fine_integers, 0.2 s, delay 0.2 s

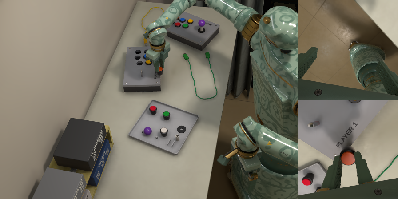R 495 -365 113, 1 1 -100, -84 -55 -1, 24. L 409 338 269, 0 0 -100, 0 -100 0, 110. Base. Camera 786 951 1426, -11 -65 -75, -96 26 -8
49495,-36455,11265,-27543,14838,-16,2434,40884,33802,26912,31404,18,16,11000,0,0,0

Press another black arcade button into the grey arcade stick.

50256,-46161,11849,-27309,15443,-28,1394,40871,33828,26886,31413,15,21,11000,0,4,0
